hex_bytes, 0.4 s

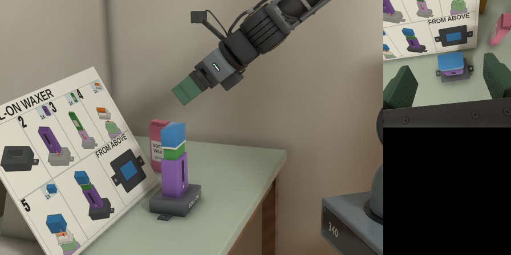R -7 309 1214, -72 63 28, 36 -1 93, 94. Base. Camera 569, -1 31 95, 100 3 0

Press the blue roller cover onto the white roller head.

8748016A2800800800000800800800
